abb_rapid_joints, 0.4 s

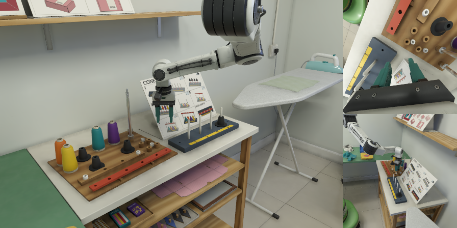R joints 93 70 -111 105 64 -77 87, 676 -337 928, 0 0 -100, 93 37 -1, 46. Torso joints 584. Base. Camera 176 641 1396, 40 -84 -38, -91 -42 -2
MoveAbsJ [93.1,70.0,-111.0,105.2,64.4,-76.7,87.2], vmax, fine, tool0;
g_MoveTo 46.3;
Set_torso [583.6];
Set_base [0.0,0.0,0.0];

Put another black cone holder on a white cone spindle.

MoveAbsJ [84.5,64.8,-112.2,107.6,58.8,-78.8,99.4], vmax, fine, tool0;
Set_base [0.1,0.0,0.0];
